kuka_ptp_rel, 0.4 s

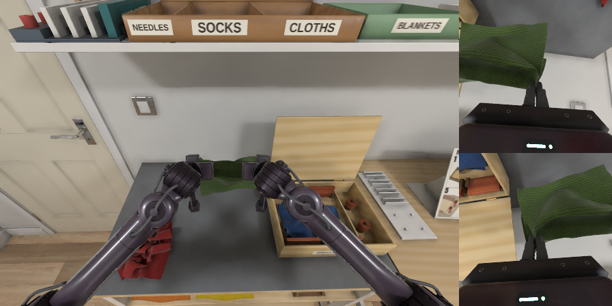R joints 23 27 -38 117 -8 -76 56, 581 -83 1090, 80 4 -60, -1 100 5, 3. L joints 20 25 -37 118 5 -76 41, 582 103 1090, 80 -3 -60, 0 100 -6, 2. Torso joints 830. Base. Head 0 42. Camera 139 7 1548, 74 0 -67, 0 -100 0

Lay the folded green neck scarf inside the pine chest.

R: PTP_REL {A1 0.35, A2 0.03, A3 -0.46, A4 -0.10, A5 0.19, A6 -0.16, A7 0.12}
R: GRIP(2.4)
L: PTP_REL {A1 -0.40, A2 -0.11, A3 0.53, A4 0.09, A5 -0.24, A6 0.16, A7 -0.17}
L: GRIP(0.0)
SET_base({forward 0.1, left -74.9, turn_left 0.08})
